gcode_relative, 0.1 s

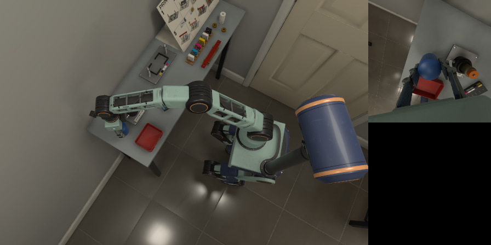R 640 143 83, 0 1 -100, 39 -92 -1, 56. Base. Camera 264 400 1252, 8 -30 -95, -96 -27 0

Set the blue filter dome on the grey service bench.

G91 G1 X0.3 Y0.1 Z-9.1 A0.2 B0.1 C-2.7 S48.2
